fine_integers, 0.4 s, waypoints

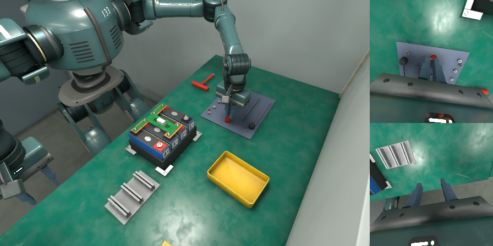R 400 -372 991, 0 0 -100, 8 -100 0, 46. L 534 207 862, 0 -1 -100, -100 0 0, 9. Base. Camera 791 -312 1425, -47 49 -73, 76 65 -4
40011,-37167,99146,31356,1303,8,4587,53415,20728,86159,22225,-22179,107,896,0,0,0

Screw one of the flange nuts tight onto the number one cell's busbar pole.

40011,-37171,99150,31354,1303,12,4587,43002,11975,92497,18474,-25301,-21,20,-3,3,0
